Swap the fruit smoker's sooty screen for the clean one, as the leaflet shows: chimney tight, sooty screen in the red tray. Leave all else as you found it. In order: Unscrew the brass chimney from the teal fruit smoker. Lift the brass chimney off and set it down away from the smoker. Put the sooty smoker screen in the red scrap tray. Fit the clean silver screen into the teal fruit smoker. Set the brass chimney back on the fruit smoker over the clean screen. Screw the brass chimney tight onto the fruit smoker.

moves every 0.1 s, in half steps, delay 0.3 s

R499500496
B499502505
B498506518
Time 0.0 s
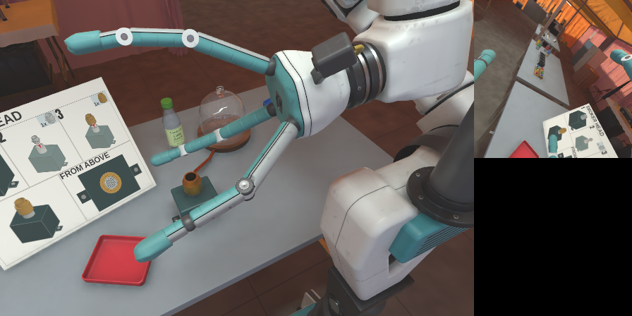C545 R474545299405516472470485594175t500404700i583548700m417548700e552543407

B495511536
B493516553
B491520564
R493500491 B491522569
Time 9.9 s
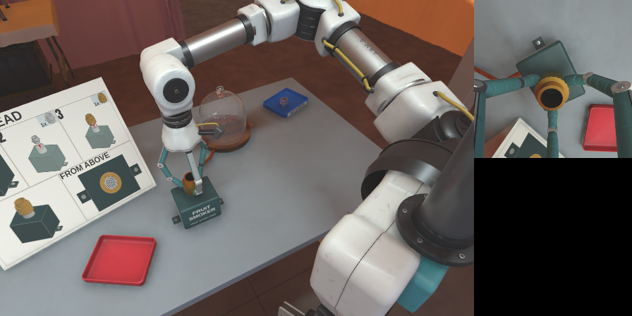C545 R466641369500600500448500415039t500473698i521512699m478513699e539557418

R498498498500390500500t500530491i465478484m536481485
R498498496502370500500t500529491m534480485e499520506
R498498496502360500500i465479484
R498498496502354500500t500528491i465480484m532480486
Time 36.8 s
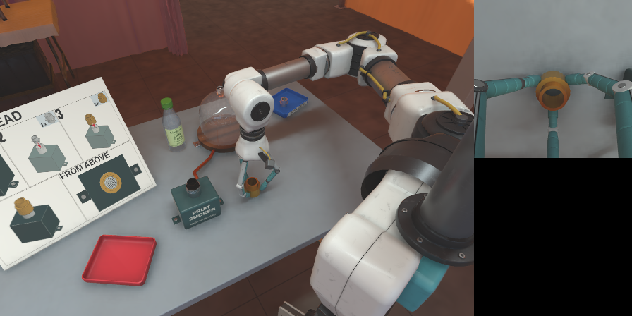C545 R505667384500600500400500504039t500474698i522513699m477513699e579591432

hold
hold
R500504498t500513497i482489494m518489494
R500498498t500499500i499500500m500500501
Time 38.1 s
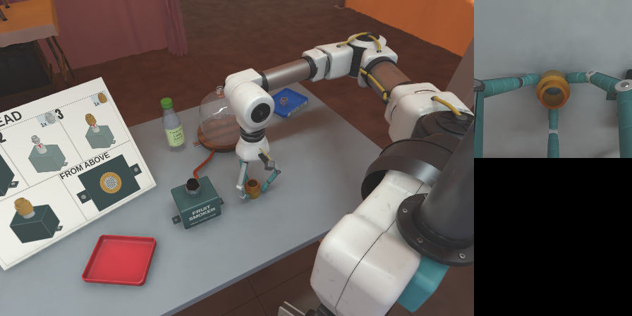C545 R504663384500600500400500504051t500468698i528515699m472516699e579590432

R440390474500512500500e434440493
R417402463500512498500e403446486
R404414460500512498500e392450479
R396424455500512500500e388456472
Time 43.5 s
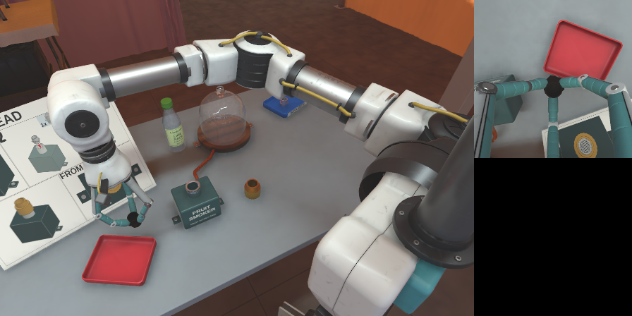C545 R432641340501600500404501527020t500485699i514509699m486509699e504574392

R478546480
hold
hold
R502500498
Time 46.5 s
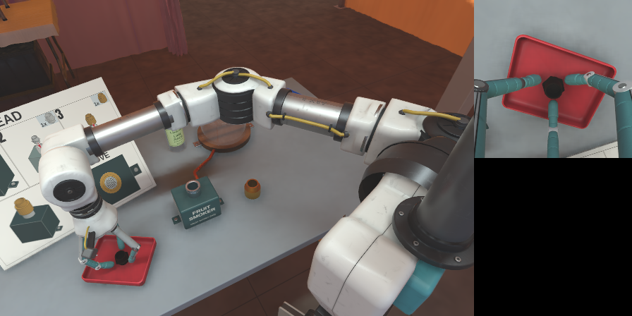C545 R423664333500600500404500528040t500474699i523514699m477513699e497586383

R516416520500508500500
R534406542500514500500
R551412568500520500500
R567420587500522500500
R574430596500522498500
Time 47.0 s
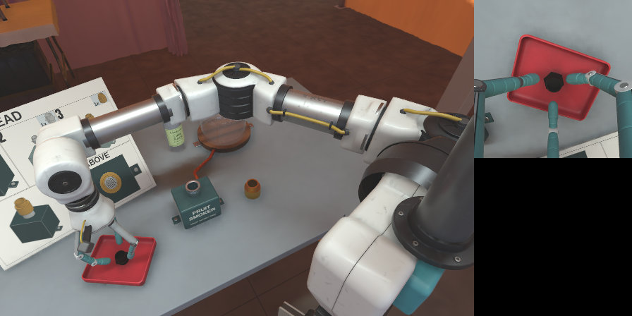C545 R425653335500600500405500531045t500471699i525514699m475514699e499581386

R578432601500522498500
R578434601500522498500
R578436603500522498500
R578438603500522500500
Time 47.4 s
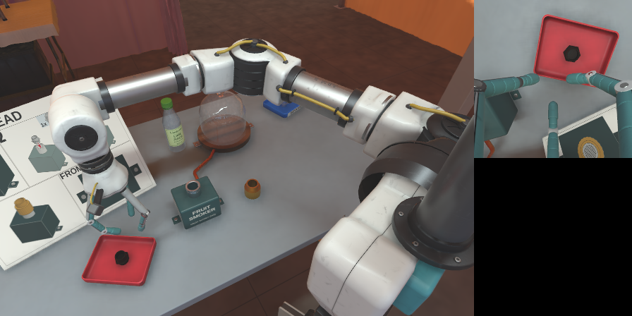C545 R435642348499600500409499541045t500471699i525515699m475514699e510574400

R580442603500522498500
R580444603500524498500
R580446603500524498500
R580446605500522498500
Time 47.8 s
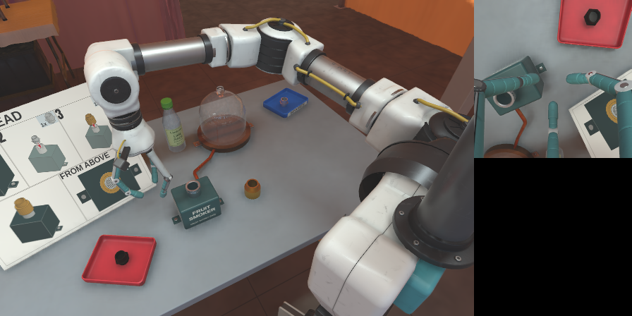C545 R447632365499600500414500552045t500471699i525515699m475514699e525570413

R580448605500522498500e604478547
R580448605502522498500
R580450605502522498500
R580450605502522498500
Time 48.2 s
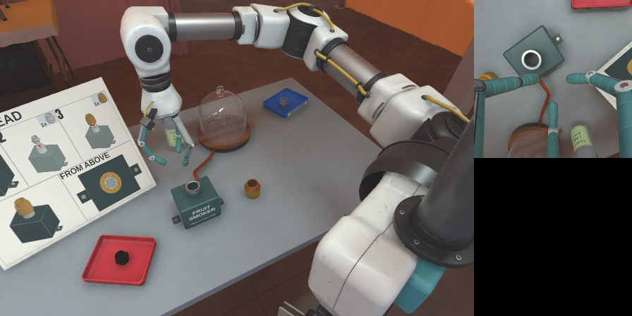C545 R460624382500600500422500562045t500471699i525515699m475514699e541567422

R580454605500522500500e602474523
R581458607500524500500e603470517
R581464609500524500500e603480515
R583472609500522500500e597492512
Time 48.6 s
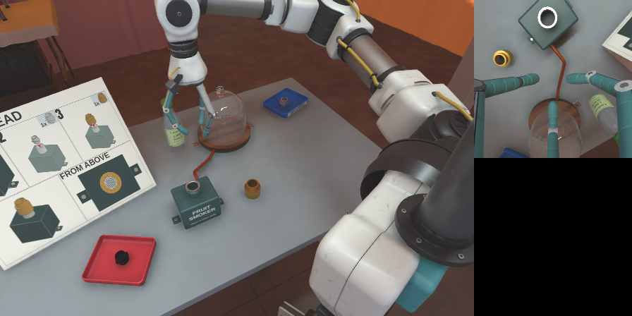C545 R473616400500600500430500571045t500471699i525515699m475514699e557564427

R583482611500522498500
R585488611502522498500
R585494611502522498500
R585496611502522500500
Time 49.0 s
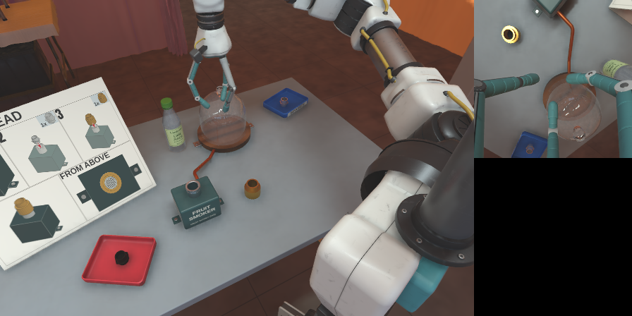C545 R488610421500600499441500581045t500471699i525515699m475514699e574561429

R585498611500522500500
R585502611500524500500
R585508611500524498500
R583522609502524498500
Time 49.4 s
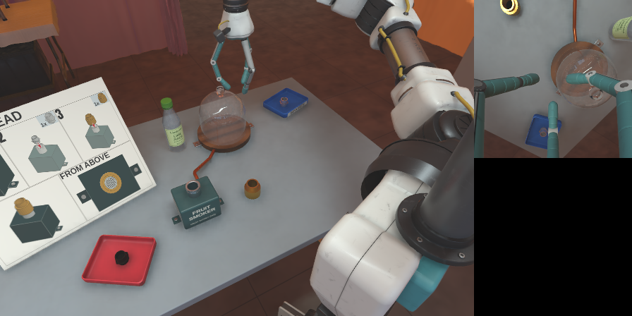C545 R500610437500600500450500587045t500471699i525515699m475514699e586563430

R580538605502522498500e551522497
R576556598502522500500e551526497
R573570594502522500500e542528498
R567582587502522500500
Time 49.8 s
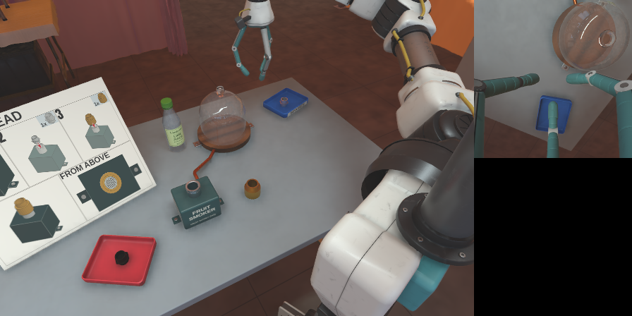C545 R514612455500600499462501593045t500471699i525515699m475514699e595567429

R565590585502522500500
R564594583502522500500
R562594579502522500500
R559596575502522500500
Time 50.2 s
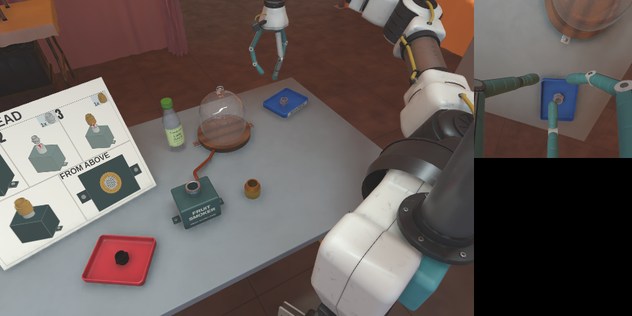C545 R525624471500600499474501596045t500471699i525515699m475514699e602571429

R553596568502522500500
R539590552502524500500
R527576533502522500500
R514550516502516500500
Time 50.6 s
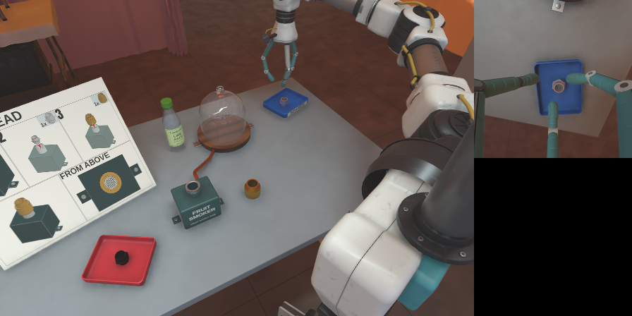C545 R535640485500600500486500599045t500471699i525515699m475514699e605578429

hold
hold
hold
hold
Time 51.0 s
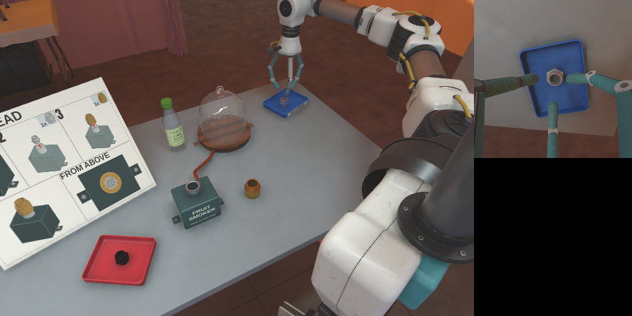C545 R540652491500600500497500600045t500471699i525515699m475514699e605581429

hold
R498496496
R497496494
hold
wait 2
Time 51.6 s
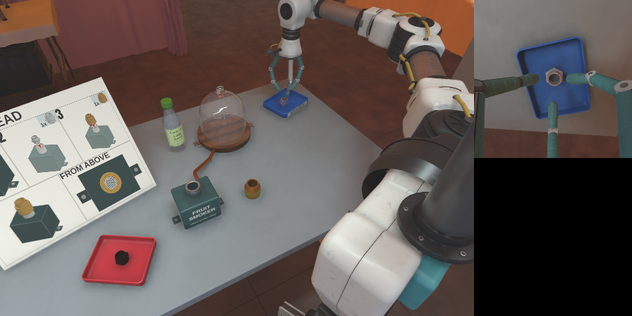C545 R540652491500600500498500600045t500471699i525515699m475514699e606581429

hold
R500518500t500499500
R498542502t500504500i495497499m505497499
R500558502t500501500i499499500m501499500
R498558500t500501500i498499500m502499500
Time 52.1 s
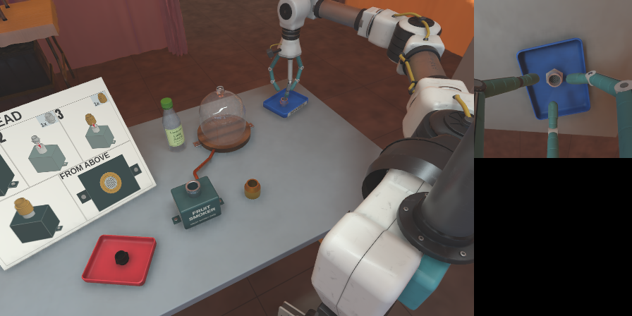C545 R539653491500600500498500600045t500470699i525515699m475514699e605581429

R500538498t500505499i493496499m507496499
Rt500501500i499499500m501499500
R500504496t500505500i494496499m506496499
Rt500500501i500500501m500500501
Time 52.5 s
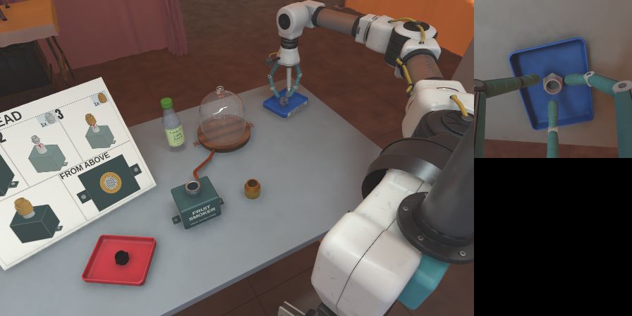C545 R539662491500600500498500600038t500473699i521512699m479512699e605585429

Rt500503501i498499501m503499501
Rt500504500i498499501m502499501
Rt500505500i497498500m504498500
Rt500505500i496498500m504497500
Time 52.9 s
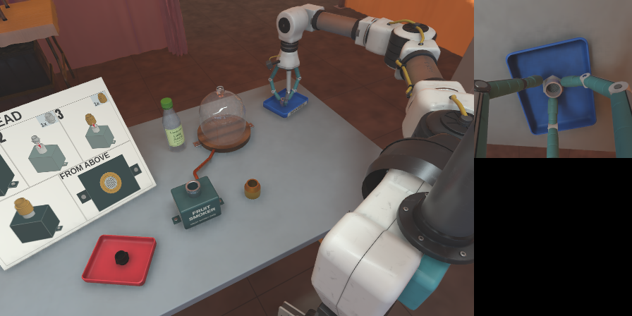C545 R539663491500600500498500600030t500476699i518510699m482510699e605585429

Rt500504500i496498500m504497500
Rt500501500i499500500m501499500
Rt500504499i494497498m506497498
Rt500508497i489494495m512494495
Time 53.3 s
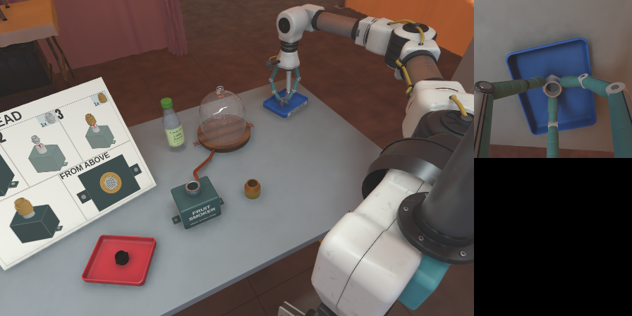C545 R539663491500600500498500600023t500482700i515509700m485508700e605585429

Rt500511496i486492494m515492494
hold
hold
R500474496t500505499i491495497m509494497
R498450496
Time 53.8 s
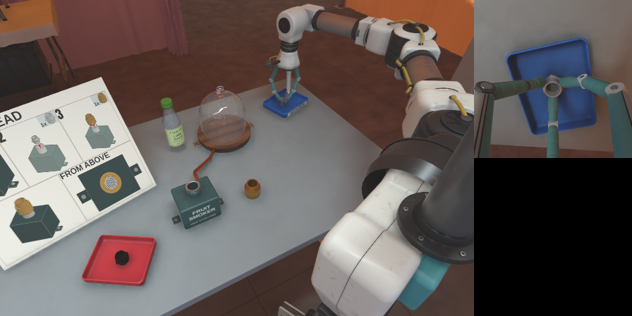C545 R539663491500600500498500600020t500483699i515508699m487508699e605585429

R495422489500494500500e498470500
R490404481500486498500t500506498
R478396459500480498500
R466392440500478498500
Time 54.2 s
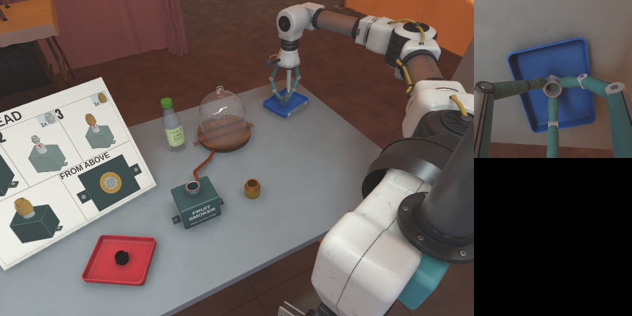C545 R539657491500600500497500600021t500482699i515508699m486508699e605583429

R458394423500478500500
R452394417500478500500
R451394414498478500500
R451396414498478500500
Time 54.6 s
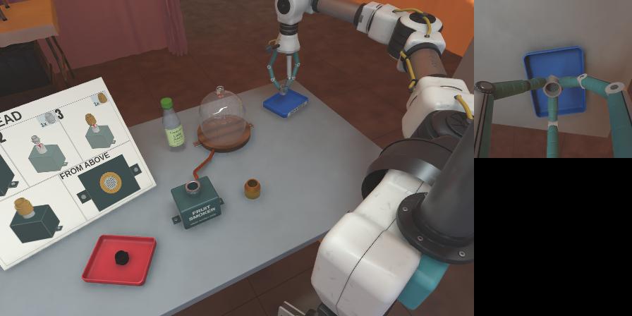C545 R536643485500600501487499599021t500482699i515508699m486508699e605577429

R451396414498478500500
R449398412500478500500
R448402406500478500500i490496497
R444410402500478500500e464458500
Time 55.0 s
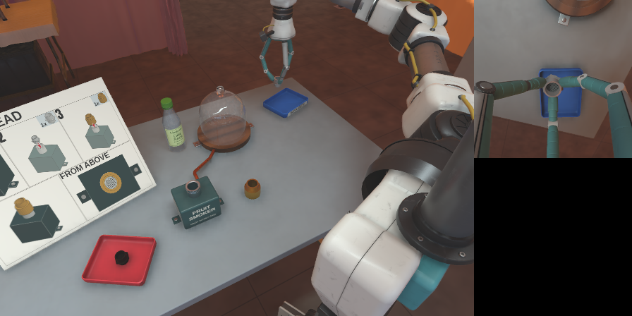C545 R528627472500600500475500597021t500482699i515508699m486508699e603572429

R439426395498478498500
R435440389498478500500e460458498
R432460382498478500500e462460496
R430476380500478500500
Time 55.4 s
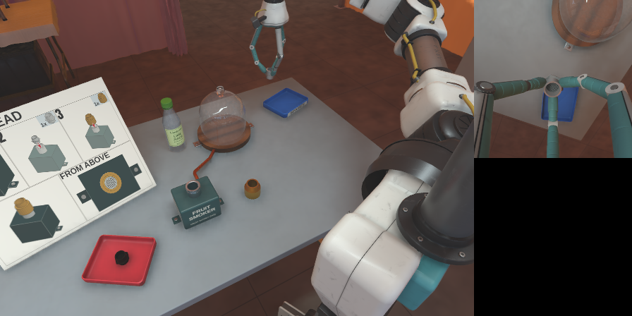C545 R518610456500600501462499592021t500482699i514508699m486508699e598565429

R431488376500478500500
R429496376500478500500
R429504376498478500500
R428510378498478500500e438492500
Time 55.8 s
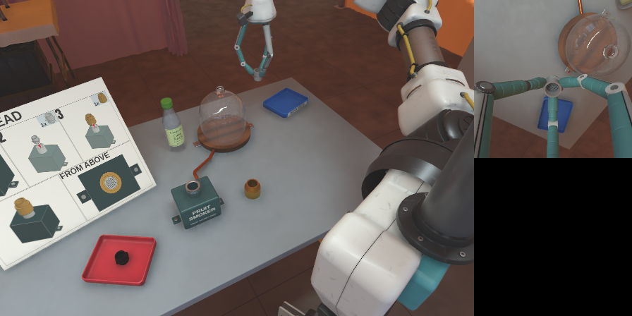C545 R508605440500600501452500588021t500482699i514508699m486508699e590559428

R428516378498478500500e432492497
R430524378500478500500e430492495
R430532380500478500500
R432540382500478502500
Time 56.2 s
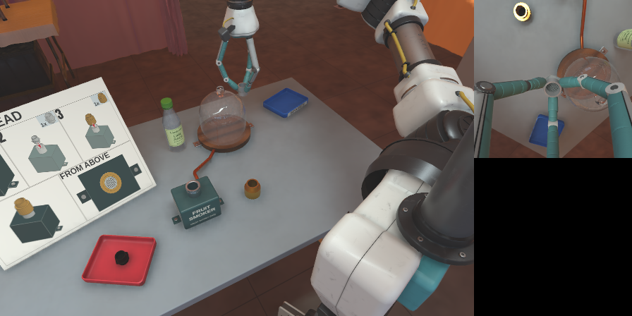C545 R496606420501600500442500581021t500482699i514508699m486508699e579557428

R432544382498478502500
R434548384498478502500
R434548384498478500500e411510483
R433550386500478500500e408508476
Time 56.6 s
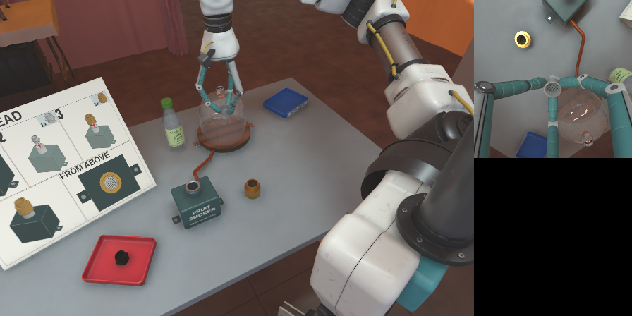C545 R485612401501600501432500573021t500482699i514508699m486508699e566557427

R435552389500478500500
R441556395500478500500
R452558417498478502500
R466554440498480502500
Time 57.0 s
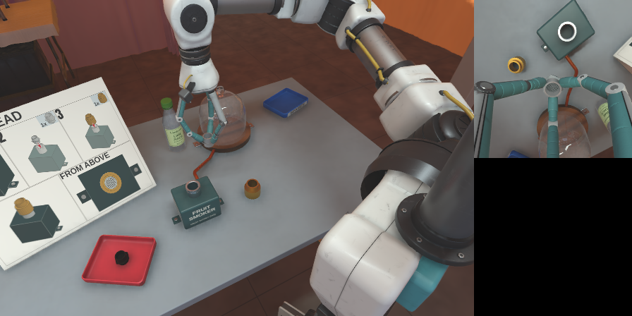C545 R474620383501600500424500564021t500482699i514508699m486508699e550558423

R483540466500486502500
hold
R499506492
hold
